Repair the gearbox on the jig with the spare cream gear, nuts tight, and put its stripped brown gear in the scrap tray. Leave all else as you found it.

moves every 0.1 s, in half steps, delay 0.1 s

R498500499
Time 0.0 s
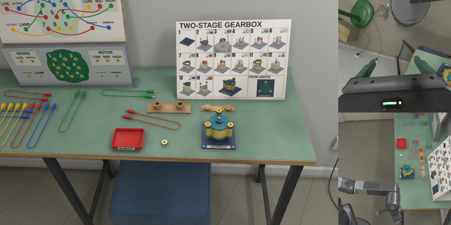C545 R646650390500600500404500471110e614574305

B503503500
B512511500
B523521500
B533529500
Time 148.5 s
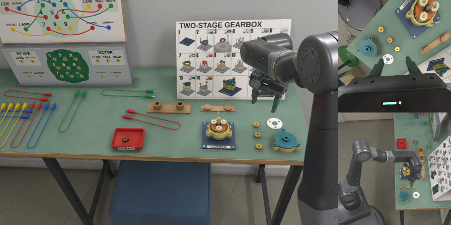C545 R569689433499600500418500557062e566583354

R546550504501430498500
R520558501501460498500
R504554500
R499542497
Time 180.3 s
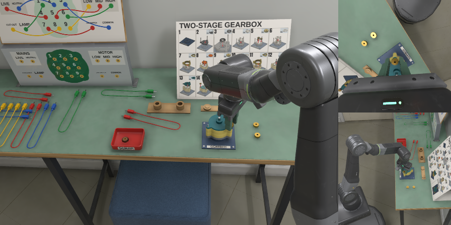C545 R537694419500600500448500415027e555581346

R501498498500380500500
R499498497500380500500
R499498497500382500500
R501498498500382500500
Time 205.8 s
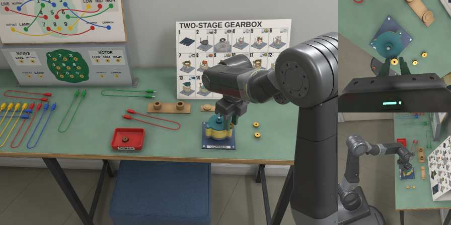C545 R537695419500600500571500571027e554581346

R501500498500396500500
R501500498500396500500
R501498498500396500500
R501498498500396500500
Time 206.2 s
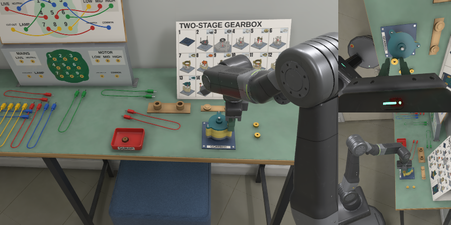C545 R537695419500600500491500600027e554581346

R501498498500394500500
R501498498500394500500
R501500498500402500474
R501500498500440500500
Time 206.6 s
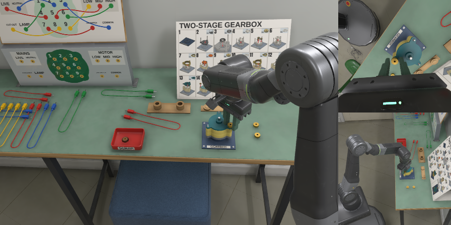C545 R537695419500600500423500564027e554581346

R501498498500480500500
R501498498
hold
hold
R501498498500550500500
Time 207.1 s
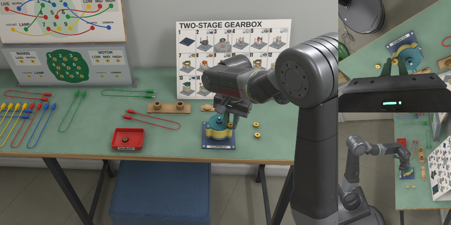C545 R537695419500600500413500549019e554581346

R501498498500600500500
R503498499500620500500
R501498498502620501500
R501498498502622501500
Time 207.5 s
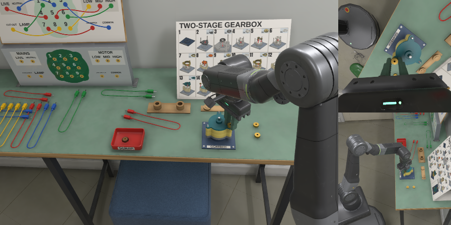C545 R537695419500600500454500589019e554581347

R501498498500622500500
R501500498500620500500
R500500500500614500500
R500498500500572500500
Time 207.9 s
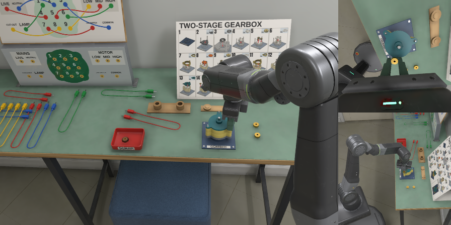C545 R537695418500600500550500586019e554581346

hold
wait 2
R503498499500502500515
R503498499500502500511
hold
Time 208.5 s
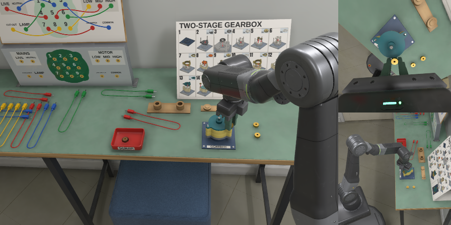C545 R537695418500600499567501574019e554581346

hold
hold
R501500498
hold
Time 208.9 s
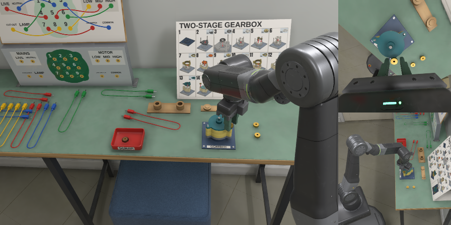C545 R537695419500600499567501574030e554581346

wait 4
R501490498502492501500
R501482498502480501500
R501478498500460500500
R503480499500440500500
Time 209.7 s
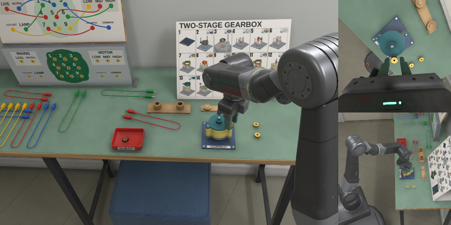C545 R537693418500600500559500581030e555581345

R512488506500420500500
R530496516500406500500
R556500531500398500500
R579500544500396500500
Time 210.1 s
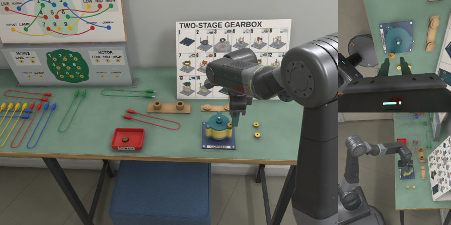C545 R543691422500600500490500600030e557581347

R589506549500396500500
R586514547500394500500
R566528534503396499500
R541542521503400499500
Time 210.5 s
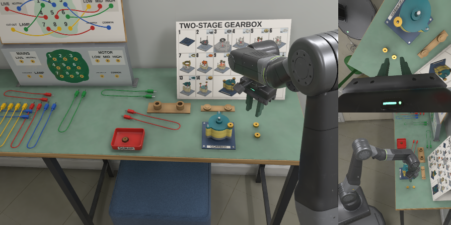C545 R561694432499600500423500564030e562584355

R519548508501412498500
R504546500500430500500
R499532497500452500500
R501518498501470498500
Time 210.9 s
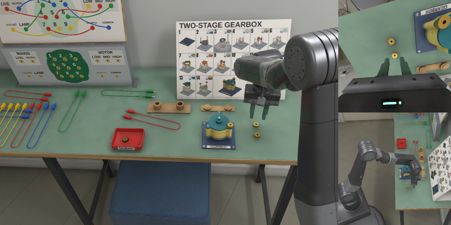C545 R563703434499600500402500519030e562587361

R501508498501486498500
hold
R499500497
hold
hold
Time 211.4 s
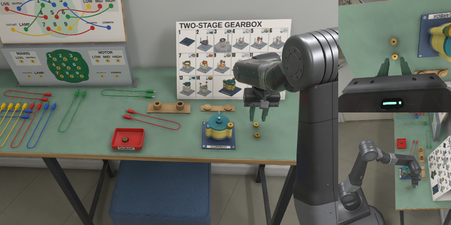C545 R563705434500600500400500509030e562588362

hold
R499506497
R499514497
R499526497
R498534499
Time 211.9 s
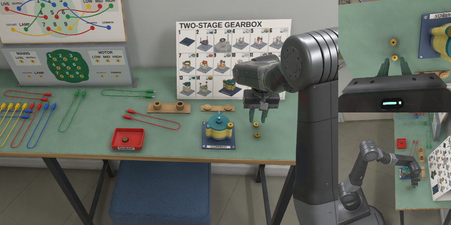C545 R563709433500600500400500509030e561589364

R500530500
R501520498
hold
hold
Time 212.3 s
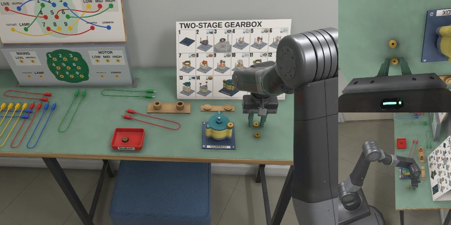C545 R563713434500600500400500509030e560591367

hold
R501500498500500500470
hold
hold
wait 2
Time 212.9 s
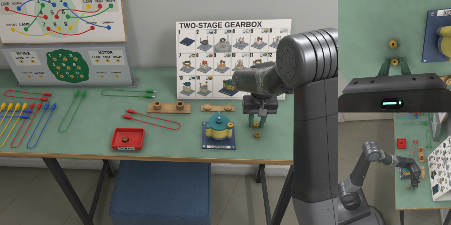C545 R563714434500600500400500509019e560591367

hold
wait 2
R499488497500470500500
R498474499500438500500
R500458500500414500500
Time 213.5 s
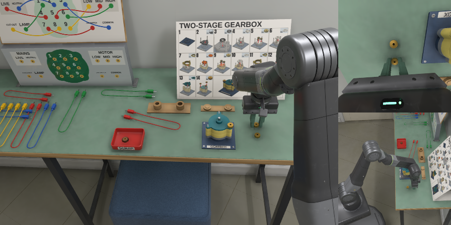C545 R563712433500600500400500494019e561590365

R501446498500398500500
R496434498500392500500
R492428498500390500500
R485430499500390500500
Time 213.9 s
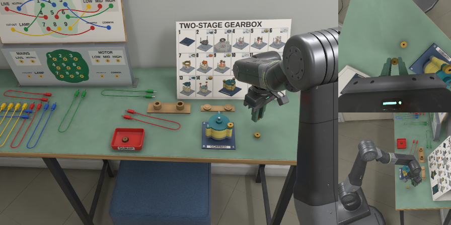C545 R562700434500600500432500427019e562585358

R475436500500390500500
R459452501500390500500
R445468501500390500500
R433482503500390500500
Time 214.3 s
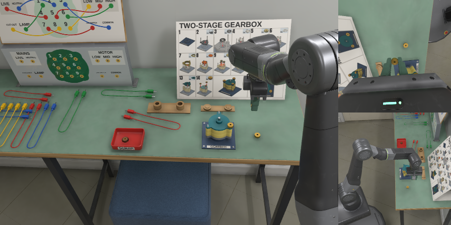C545 R555688434500600500508500400019e560583353

R427492502500390500500
R427498502500390500500
R431498502499390502500
R440498502499390502500
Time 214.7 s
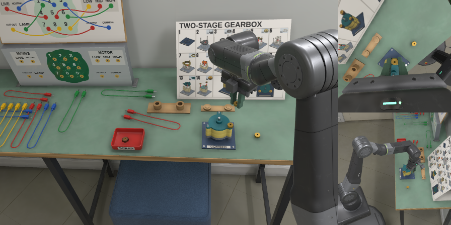C545 R541686435501600500573500431019e555584354

R450498501500392500500
R464498499502406501500
R478500500501426503500
R489500499499458502500
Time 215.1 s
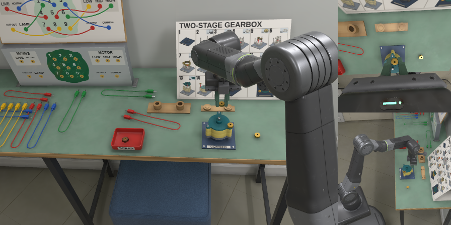C545 R530686435500600500600500509019e550586355

R498498499500486500500
hold
hold
hold
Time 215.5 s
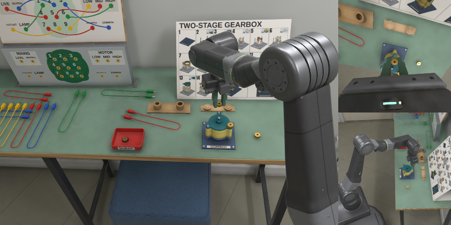C545 R529686436500600500598500521019e550586355

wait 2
R501502498
R503508499
R503516499
R501524498
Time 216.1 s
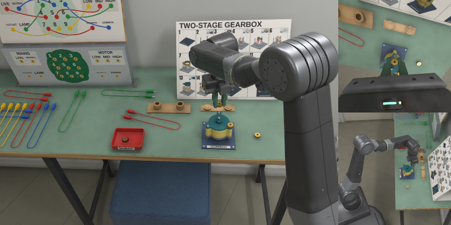C545 R529688436500600500598500521019e550586356

R501526498
R501526498
R501518498
R501510498
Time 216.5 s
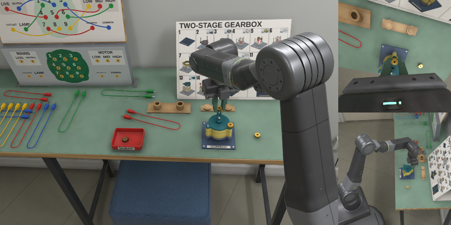C545 R529693436500600500598500521019e549588358

R501504498
hold
hold
R501500498500550500500
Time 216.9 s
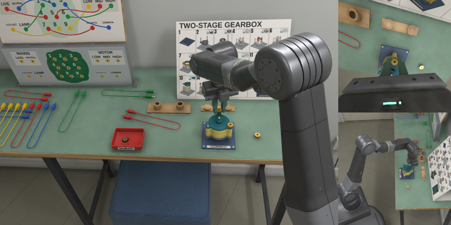C545 R529694436500600500598500521019e549588359

R501500498500600500500
R503500499500618500500
R503500499500618500500
R503500499500618500500
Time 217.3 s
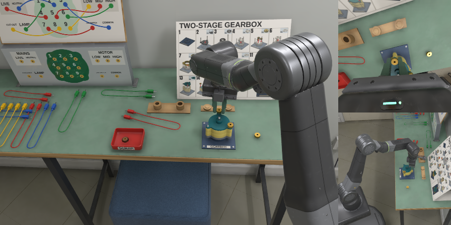C545 R529694436500600500593500463019e549588359

R501500498500620500500
R501500498500620500500
R502500496500620500500
R502500496500620500500
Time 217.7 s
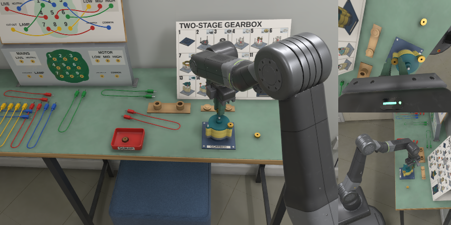C545 R529694436500600500529500404019e549588359

R502500496500618500500
R501500498500618500500
R501500498500620500500
R501500498500620500500
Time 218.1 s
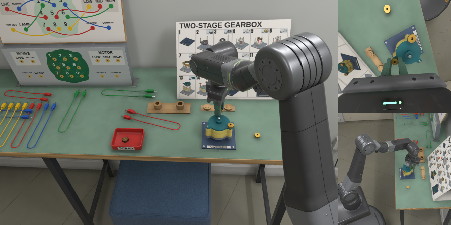C545 R529694435500600500435500424019e549588358

R501500498500620500500
R501500498500620500500
R501500498500620500500
R501500498500618500500
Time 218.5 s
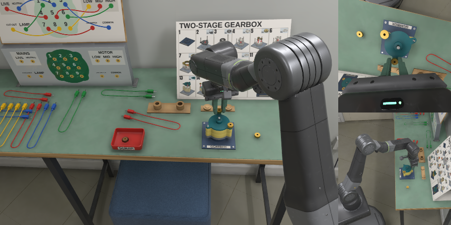C545 R529694435500600500400500493019e549588359

R501500498500618500500
R501500498500620500500
R501500498500620500500
R501500498500620500500
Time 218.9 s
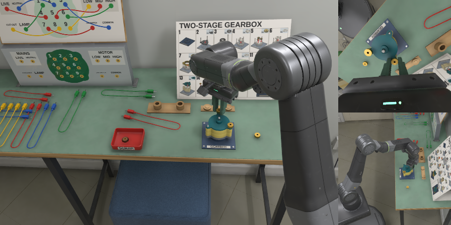C545 R529694435500600500441500581019e549588359

R501500498500620500500
R501500498500618500500
R501500498500610500515
R501500498500570500508
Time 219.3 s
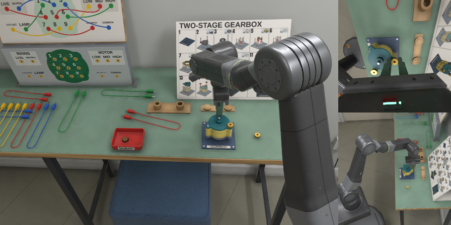C545 R529694436500600500526500597019e549588359

R501500498500526500500
hold
hold
hold
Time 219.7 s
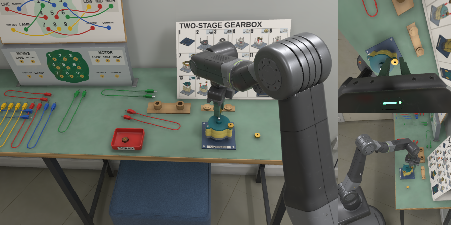C545 R529695436500600500545500589027e549588359

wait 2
R501498498500450500500
R501498498500400500500
R501498498500382500500
R501498498500380500500
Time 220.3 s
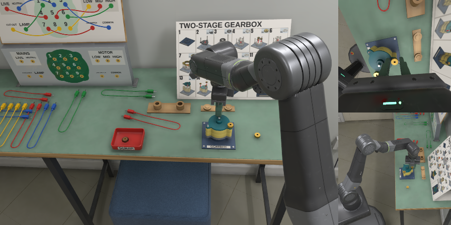C545 R529695436500600500499500600027e549588359

R501498498500380500500
R501500498500380500500
R501500498500382500500
R501498498500382500500
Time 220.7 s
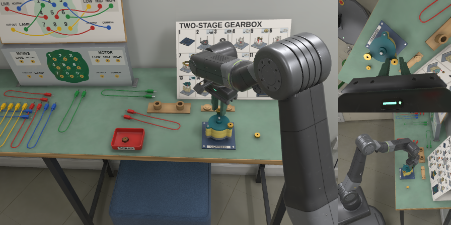C545 R529695436500600500428500570027e548588359

R501498498500380500500
R501498498500380500500
R501498498500380500500
R503498499500382500500
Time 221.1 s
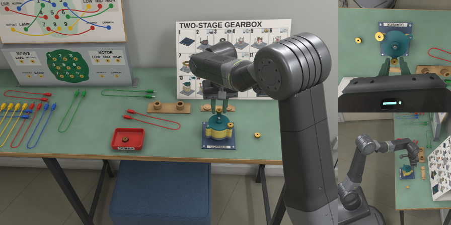C545 R529694436500600500401500488027e548588359

R503498499500382500500
R501498498500380500500
R501498498500380500500
R501498498500382500500
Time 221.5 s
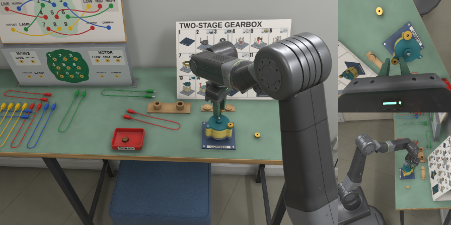C545 R529694436500600500458500409027e549588358

R501500498500382500500
R501500498500380500500
R501498498500380500500
R501498498500380500500
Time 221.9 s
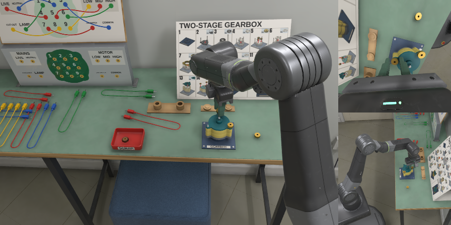C545 R529694436500600500545500411027e549588359

R501498498500380500500
R501498498500382500500
R501498498500382500500
R501498498502388501474
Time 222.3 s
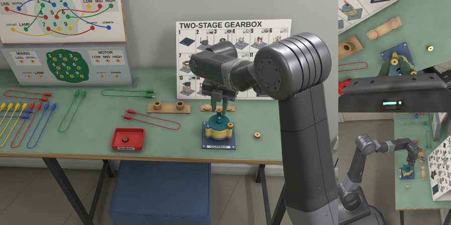C545 R529694436500600500598500479027e549588359

R501498498502430501500
R501498498500476500500
hold
hold
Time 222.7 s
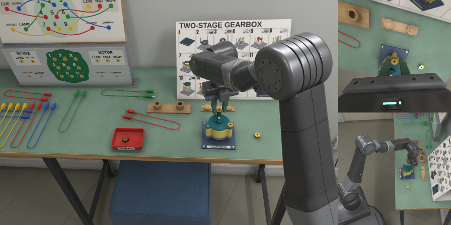C545 R529694436500600500598500521019e549588358

hold
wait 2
R501500498500550500500
R501500498500600500500
R501500498500618500500
